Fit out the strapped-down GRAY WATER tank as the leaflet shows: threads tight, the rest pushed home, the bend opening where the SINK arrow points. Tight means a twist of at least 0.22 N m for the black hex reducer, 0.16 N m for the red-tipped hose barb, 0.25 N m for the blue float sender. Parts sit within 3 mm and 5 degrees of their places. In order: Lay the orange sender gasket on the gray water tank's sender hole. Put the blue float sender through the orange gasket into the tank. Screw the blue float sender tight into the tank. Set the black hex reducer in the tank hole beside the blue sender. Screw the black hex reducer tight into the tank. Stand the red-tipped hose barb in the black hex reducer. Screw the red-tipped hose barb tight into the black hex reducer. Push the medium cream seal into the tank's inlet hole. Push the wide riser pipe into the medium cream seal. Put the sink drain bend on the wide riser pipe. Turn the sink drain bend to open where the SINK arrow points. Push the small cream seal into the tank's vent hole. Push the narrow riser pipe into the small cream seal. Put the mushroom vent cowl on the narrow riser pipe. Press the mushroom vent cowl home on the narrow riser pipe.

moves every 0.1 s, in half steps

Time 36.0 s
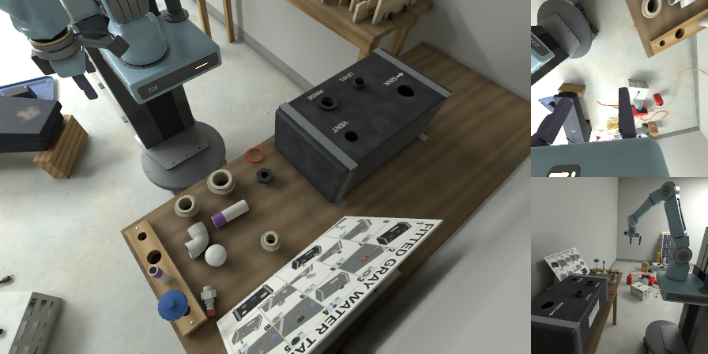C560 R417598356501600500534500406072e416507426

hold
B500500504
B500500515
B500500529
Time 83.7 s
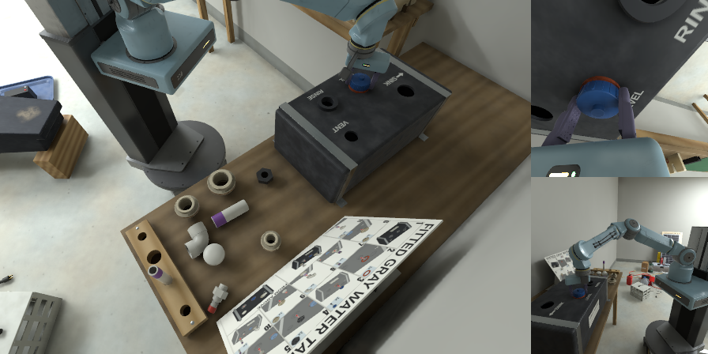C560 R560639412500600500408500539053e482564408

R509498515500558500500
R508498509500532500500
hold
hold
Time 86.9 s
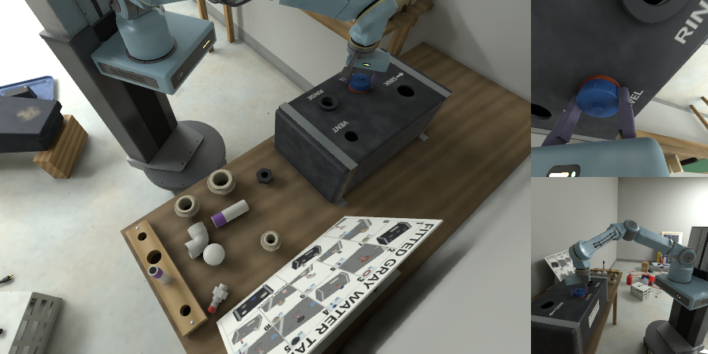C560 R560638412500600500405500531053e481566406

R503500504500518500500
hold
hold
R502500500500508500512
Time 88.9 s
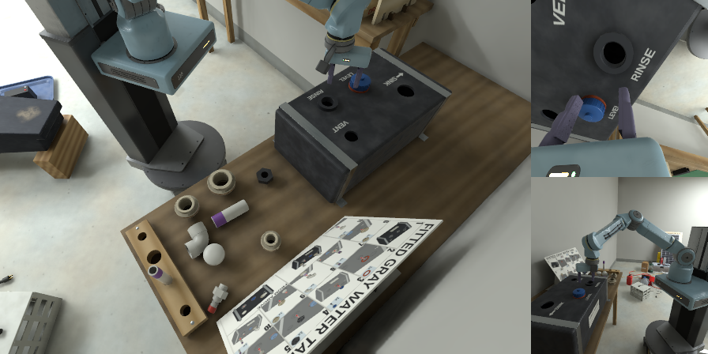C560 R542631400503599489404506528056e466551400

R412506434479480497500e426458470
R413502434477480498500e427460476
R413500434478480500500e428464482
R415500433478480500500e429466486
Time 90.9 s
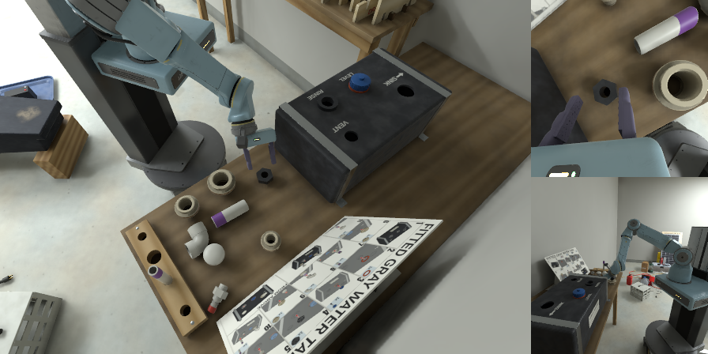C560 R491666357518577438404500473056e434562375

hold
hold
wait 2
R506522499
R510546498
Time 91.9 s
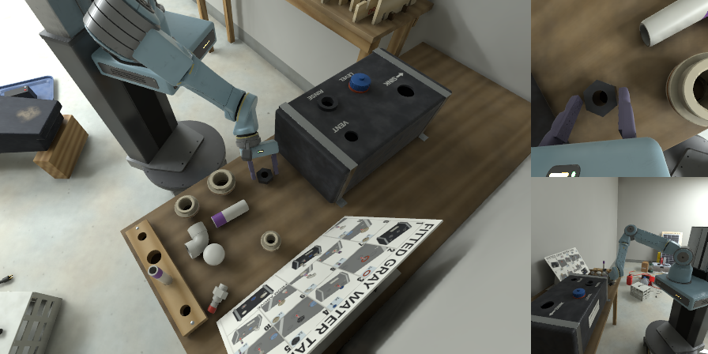C560 R493678355518577438404500473056e438573371

R506510499
hold
R500500500
R500500500500500500460
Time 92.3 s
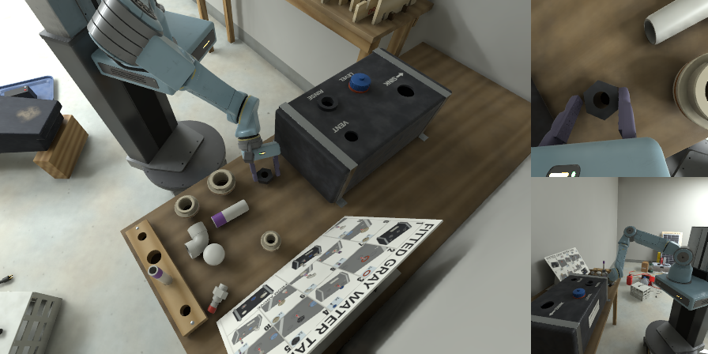C560 R494679355518577438404500473056e438575371

R500500500500500500460
R500500500500500500460
R500500500500500500460
R500500500500500500490
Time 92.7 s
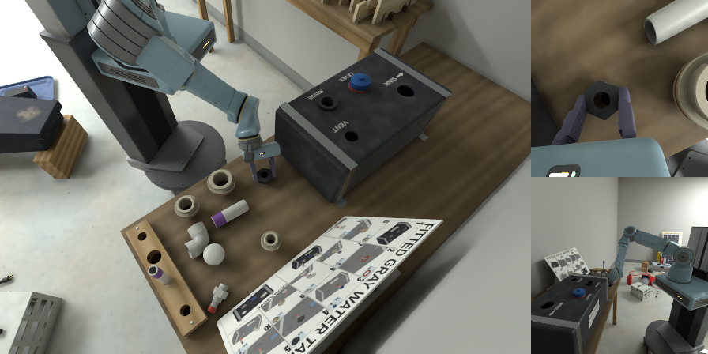C560 R494679355518577438404500473043e438575371

R500500500500500500490
R500500500500500500490
hold
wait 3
R496470501500496500500
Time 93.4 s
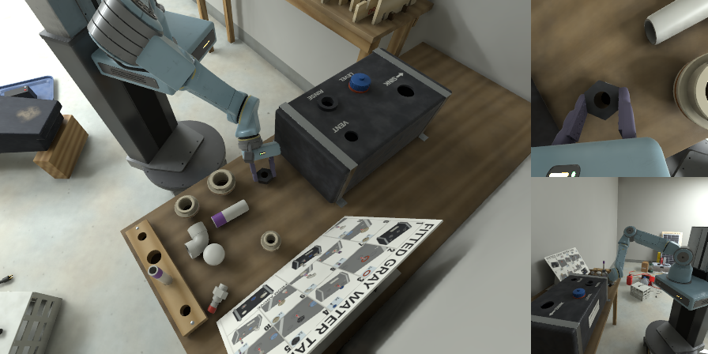C560 R494679355518577438404500473043e438575371

R494438501500492500500
R490412502502488502500e463418521
R489402506502484502500e452408527
R494398511502480502500e455406536
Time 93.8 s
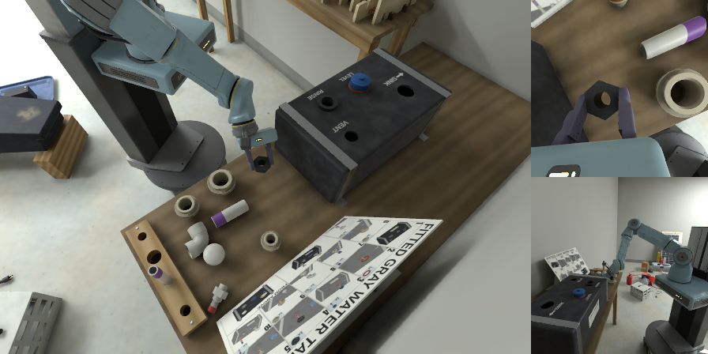C560 R492662356523577441407500464043e431558375

R505398519502478502500e463406545
R519402527502476500500
R532404535500474500500
R544416545500474500500
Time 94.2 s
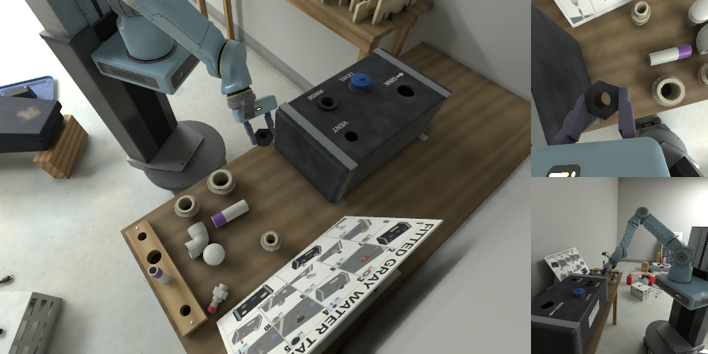C560 R496640362533578447415500448043e425539386

R556426551500474500500e507448550
R564440556500474500500e515464542
R573450560500474500500e527472538
R578464564500476498500e537486528
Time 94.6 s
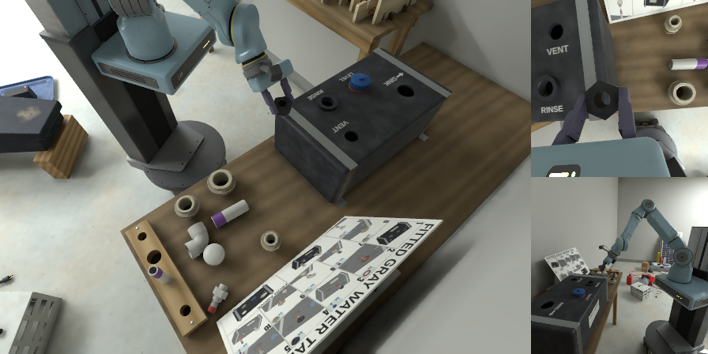C560 R509626374543578454427500432043e428530396

R580476565500478498500e544498519
R576496562498482498500e548512508
R569508557498484498500e551522499
R547518539
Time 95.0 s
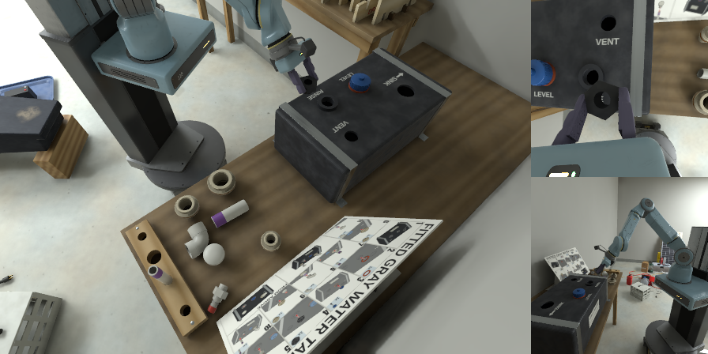C560 R526624388550577460437500422043e439532399

R526518520500496498500
R512512508
R505506503
hold
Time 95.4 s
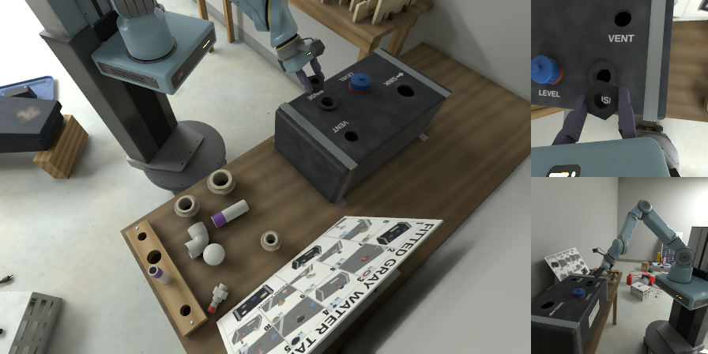C560 R529627391551576461439500421043e443534398

R500502500
hold
hold
hold
R519508493
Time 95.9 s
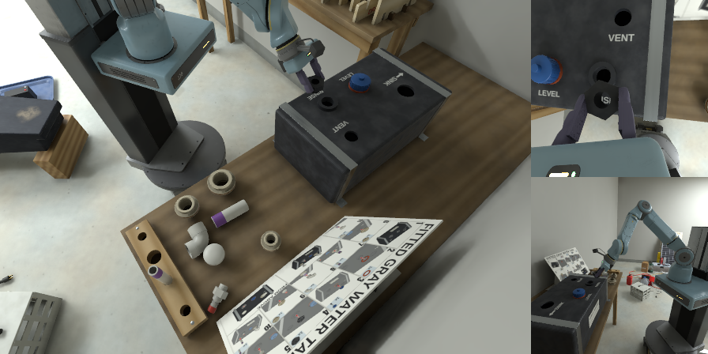C560 R529627391551576461439500421043e443535398

R538514485
R546520482
R540518485
R525516490498500498500
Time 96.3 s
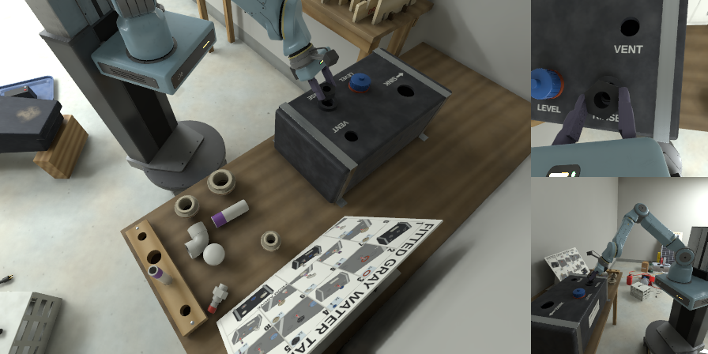C560 R538631387551577461439500421043e450540396

R510516496e508520488
R502516500e504518487
R500518500
R500516500
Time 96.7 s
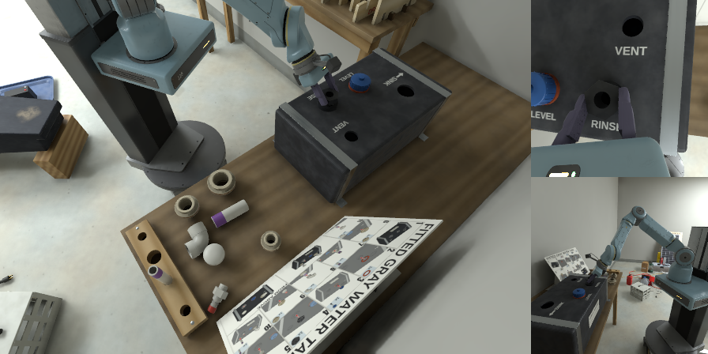C560 R539635387551576460439500421043e451544394

R500514500
hold
hold
R500504500
R500502500500500500515
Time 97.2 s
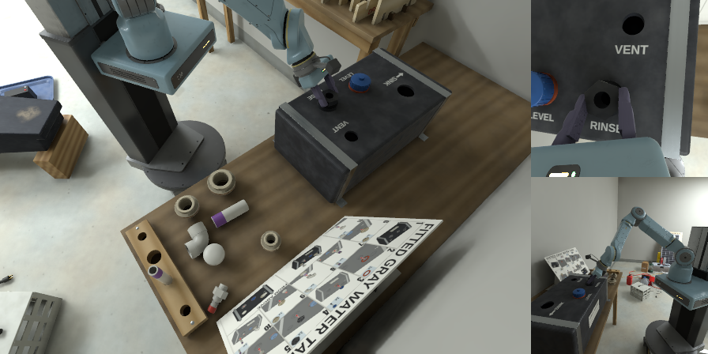C560 R540636387552576460439500421043e452545393

R500500500
hold
hold
R500500500500500502500
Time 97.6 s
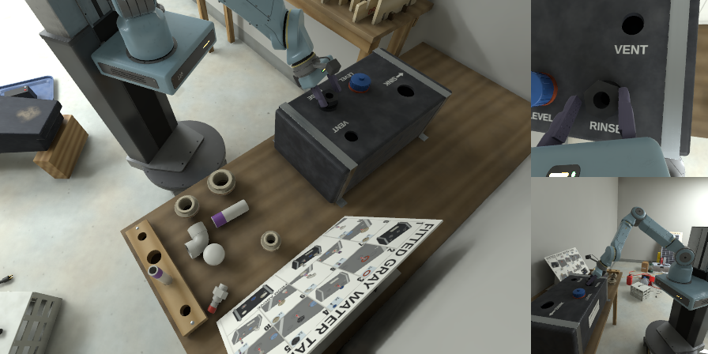C560 R539636387552576460439500421058e451545393

R495502497508500513500
R491502493516500522500e502490510
R493500493521500525500e497504494
R495500497523500527500e496524476
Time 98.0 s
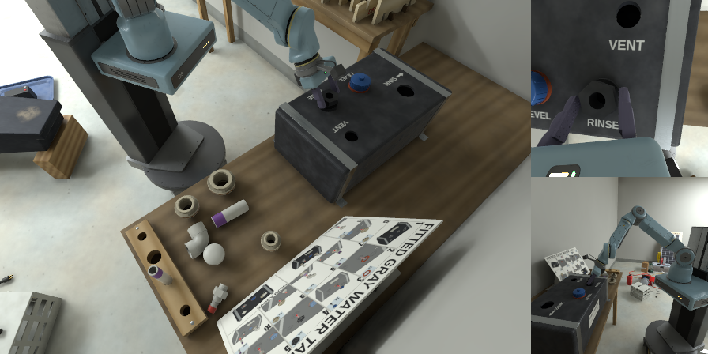C560 R538636386541585468439500421058e452544394

R496502499521498529500e496542464
R500502498522484535500e498564454
R504502497527464540500
R510502496523444541500
